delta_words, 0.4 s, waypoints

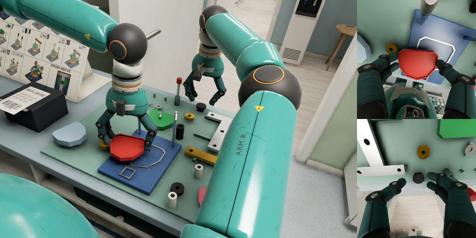R 109 400 655, 3 99 10, -91 -2 41, 43, tips 0 -31 145, 12 30 147, -12 30 147. L -87 406 448, -4 100 0, 98 4 -20, 77, tips 0 50 145, 12 -44 147, -12 -45 147. Base. Camera 467, 5 60 80, 100 -8 0

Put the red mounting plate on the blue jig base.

R right 0 open 1t500500500i500500500m500500500 L right 41 down 8 away 5 cw 13 tipright 1 close 15t500490500i500507500m500508500 B500500500
